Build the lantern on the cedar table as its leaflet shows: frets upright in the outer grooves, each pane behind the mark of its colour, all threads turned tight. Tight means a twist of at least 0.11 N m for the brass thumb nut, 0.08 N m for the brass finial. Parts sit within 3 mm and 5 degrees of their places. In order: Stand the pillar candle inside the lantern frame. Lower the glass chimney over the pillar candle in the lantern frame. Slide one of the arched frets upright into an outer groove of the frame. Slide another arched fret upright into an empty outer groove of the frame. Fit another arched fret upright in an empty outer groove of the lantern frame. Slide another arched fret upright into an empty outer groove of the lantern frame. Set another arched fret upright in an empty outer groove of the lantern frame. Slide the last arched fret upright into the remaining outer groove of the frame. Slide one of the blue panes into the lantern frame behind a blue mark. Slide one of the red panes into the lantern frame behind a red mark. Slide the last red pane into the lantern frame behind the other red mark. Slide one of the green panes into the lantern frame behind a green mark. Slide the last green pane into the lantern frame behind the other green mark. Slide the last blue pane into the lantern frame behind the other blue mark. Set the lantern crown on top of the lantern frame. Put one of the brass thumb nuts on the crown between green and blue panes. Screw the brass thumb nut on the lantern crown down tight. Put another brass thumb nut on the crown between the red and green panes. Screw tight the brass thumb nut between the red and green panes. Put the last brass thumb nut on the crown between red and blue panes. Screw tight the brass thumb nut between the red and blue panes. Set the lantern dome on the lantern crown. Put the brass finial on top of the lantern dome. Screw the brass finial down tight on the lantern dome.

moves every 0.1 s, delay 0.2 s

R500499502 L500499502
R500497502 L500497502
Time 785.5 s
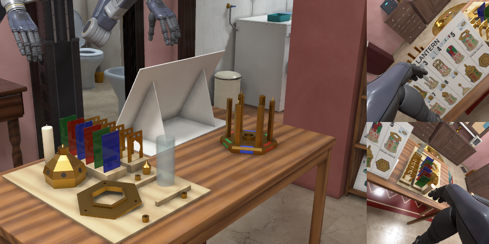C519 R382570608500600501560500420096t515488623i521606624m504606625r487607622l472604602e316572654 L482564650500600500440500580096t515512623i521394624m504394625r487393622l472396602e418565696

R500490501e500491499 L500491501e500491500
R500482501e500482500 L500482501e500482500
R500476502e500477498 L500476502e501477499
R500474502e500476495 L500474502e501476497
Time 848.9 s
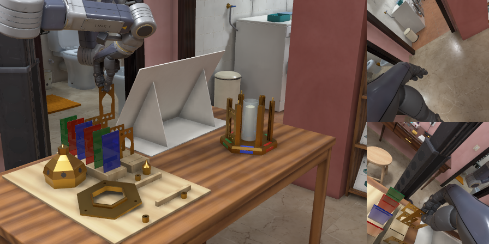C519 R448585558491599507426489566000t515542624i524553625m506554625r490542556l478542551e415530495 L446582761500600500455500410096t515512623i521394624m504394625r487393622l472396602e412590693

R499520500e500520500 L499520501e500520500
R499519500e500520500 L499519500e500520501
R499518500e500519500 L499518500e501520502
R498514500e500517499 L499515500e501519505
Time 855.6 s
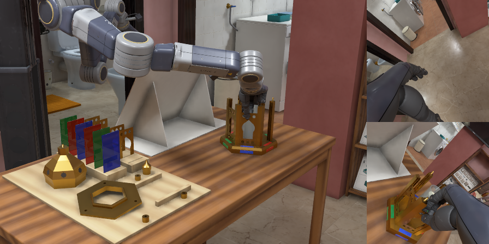C519 R552608574506598521522479595000t515542625i524554625m506555625r490542556l478542551e472553521 L446597761500600500455500410096t515512623i521394624m504394625r487393622l472396602e413604694

Rt500501500i500499500m500499500
Rt500498500i500502500m500502500
Rt500498500i500503500m500503500
Rt500497500i500504500m500504500
Rt500492500i500506500m500506500r500499502l500499501
Rm500504500r500497503l501497503
Ri500503500m500502500r500499506l501498505
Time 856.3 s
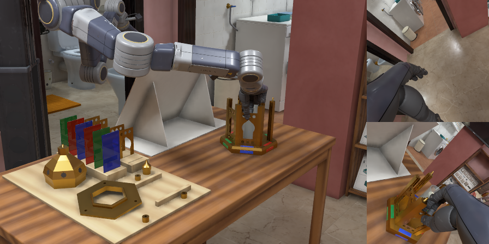C519 R552608574506598521522478595004t514539625i524557626m506558625r490542556l478542551e472553521 L446597761500600500455500410096t515512623i521394624m504394625r487393622l472396602e413604694

Rr500499504
Rr500500503l500500502
Rr500500502l500500502
R499499499r500500502
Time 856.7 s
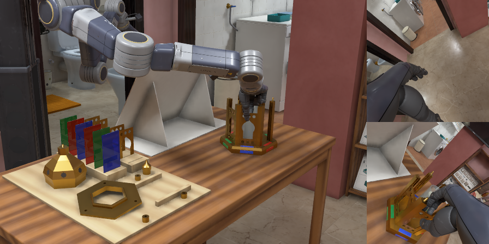C519 R552608574506598521522478595014t514532625i524561626m506561625r490540562l479539556e472553521 L446597761500600500455500410096t515512623i521394624m504394625r487393622l472396602e413604694

R499491498r500500502
R498477498r500500502l500500502
R496461499500499500500r500500502e499480492
R492448499500497500500e498472490
R479448498499491500500r500500501l501500501e494474488
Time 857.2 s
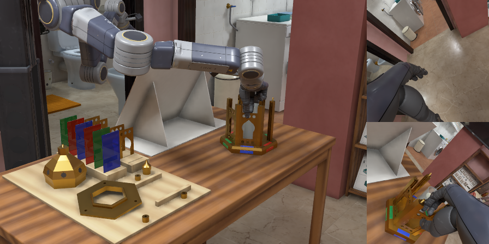C519 R551601573506598521522478595014t514532625i524561626m506561625r490540565l478539558e472548519 L447597761500600500455500410096t515512623i521394624m504394625r487393622l472396602e413604694

R458461498498481500500e490481486
R443473496498475500500e484486483
R438479495498473500500e483491484
R437481495497472500500e483493486
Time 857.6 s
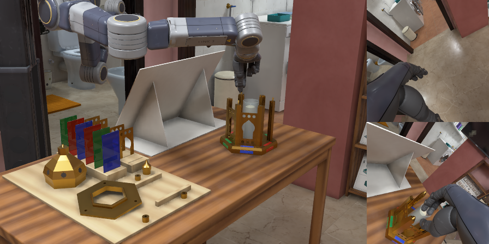C519 R539582572503598519502481598014t514532625i524561626m506561625r490540566l479539559e466539512 L446597761500600500455500410096t515512623i521394624m504394625r487393622l472396602e413604695

R437482496497473501500e483491487
R437482496498475501500e480491486
R436482496498478501500e478492486
R436482496498480501500e477493487
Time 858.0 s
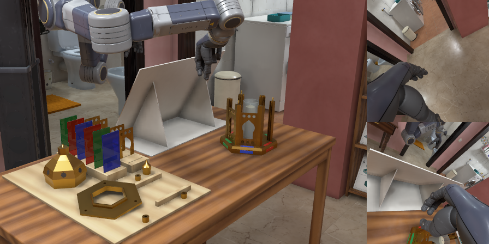C519 R512574570496599515464485592014t514532625i524561626m506561625r490540566l479539559e458535505 L446597761500600500455500410096t515512623i521394624m504394625r487393622l472396602e413604695

R436483496498483501500e473493486
R436484496499486501500e469495486
R435484496500488501500e465497486
R435483496500490500500e462495489
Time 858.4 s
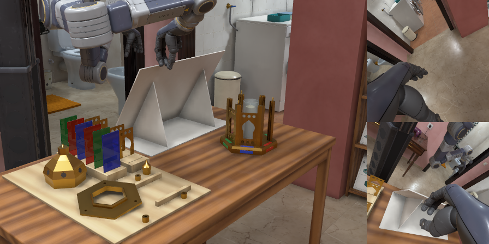C519 R484566568493599510440488579014t514532625i524561626m506561625r490540566l479539559e445532499 L446597761500600500455500410096t515512623i521394624m504394625r487393622l472396602e413604694

R435484496500492500500e459497491
R437494496500493501500e457503492
R441510496500493501500e456512495
R456530497500495501500e464526499
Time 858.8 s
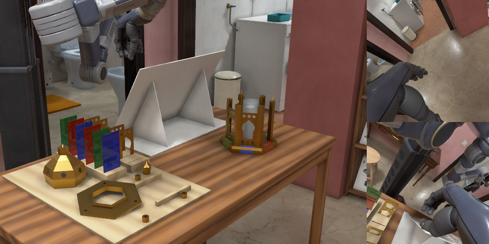C519 R457560566493599508430490570014t514532625i524561626m506561625r490540566l479539559e427531494 L446597761500600500455500410096t515512623i521394624m504394625r487393622l472396602e413604694

R477550498e475534503
R493561499e482524503
R498564500e487511502
R499563500e495507502
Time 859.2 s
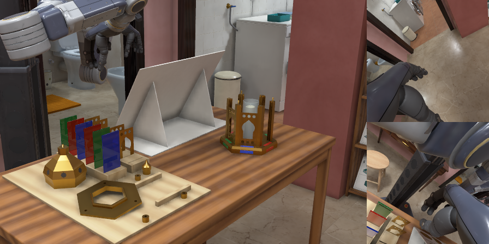C519 R441576565492599507426489566014t514532625i524561626m506561625r490540566l479539559e414542495 L446597761500600500455500410096t515512623i521394624m504394625r487393622l472396602e413604695

R499562500e498515503
R499552500e499520504
R499537500e499517504
R499521499e500509503
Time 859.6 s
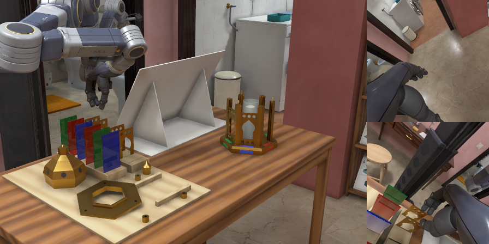C519 R441604565491599507426488566014t514532625i524561626m506561625r490540566l479539559e413548496 L446597761500600500455500410096t515512623i521394624m504394625r487393622l472396602e413604695

R499508500
R499501500
hold
hold
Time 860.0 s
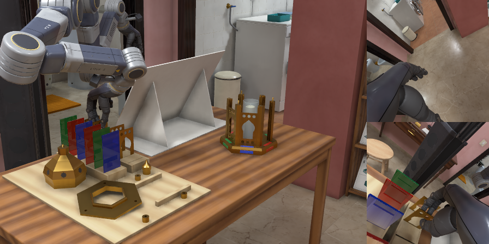C519 R441612565491599507426489566014t514532625i524561626m506561625r490540566l479539559e413551496 L446597761500600500455500410096t515512623i521394624m504394625r487393622l472396602e413604694

Re497507502
Re492520507
Re488529511
Re488531514
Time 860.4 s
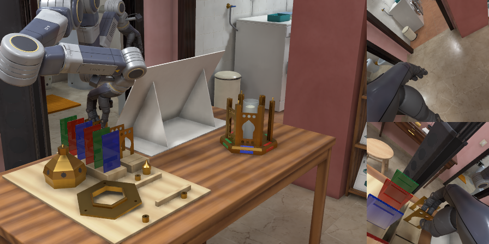C519 R441612565492599508426489566014t514532625i524561626m506561625r490540566l479539559e411555498 L446597761500600500455500410096t515512623i521394624m504394625r487393622l472396602e413604695

Re489531516
Re491529516
Re495519511
hold
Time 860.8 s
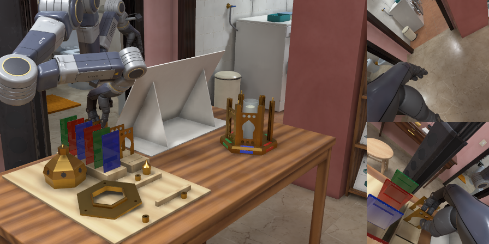C519 R441612565492599508426489566014t514532625i524561626m506561625r490540566l479539559e406568504 L446597761500600500455500410096t515512623i521394624m504394625r487393622l472396602e413604695

hold
hold
Rt501506500i500494500m501495500
hold
Rt500506500i500494500m500495500
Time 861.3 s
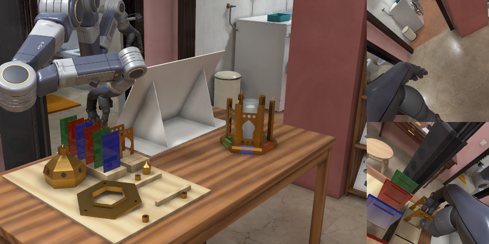C519 R441612565492599507426489566014t515532625i524561626m506561625r490540566l479539559e405570505 L446597761500600500455500410096t515512623i521394624m504394625r487393622l472396602e413604695

Rt500506500i500494500m500495500
R499498500t500505500i500495500m500495500
R499494500m500497500e503494497
R499488500t501508497i499496498m499498498r500500499e506485491
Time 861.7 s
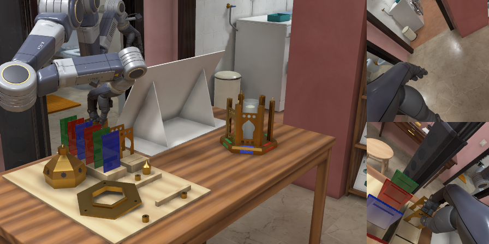C519 R441612565492599507426489566000t515539625i524554626m506555626r490540566l479539559e405570505 L446597761500600500455500410096t515512623i521394624m504394625r487393622l472396602e413604695

R499479500t501514494i498494497m499496497r500500497l500500498e510473485
R499475500t502519492i497492496m499493496e511467484
R499478500t502517493r500500497l501500497e510468487
R499485500t502517493i498491496m500492496r500500497e506476491
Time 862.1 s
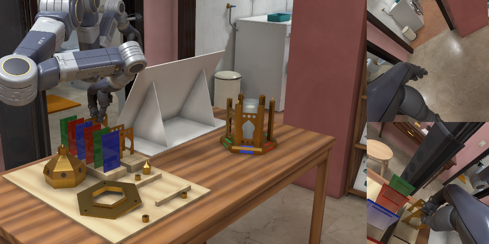C519 R441605565492599507426489566000t515541624i524553626m506554625r490540564l479539558e409559500 L446597761500600500455500410096t515512623i521394624m504394625r487393622l472396602e413604695

R499493500r500500497l501501498e503488496
Rr500500497l500500498
hold
Rr500501497l500500498
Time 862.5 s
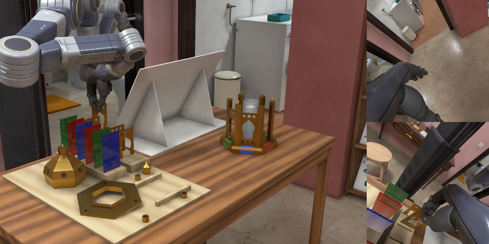C519 R441600565492599507426489566000t515542624i524552625m507554625r490540561l479540555e411553497 L446597761500600500455500410096t515512623i521394624m504394625r487393622l472396602e413604695

R499495500e502493498
R499482500e506476494
R499466500r499501498l500501498e506470493
R499451500e506469495
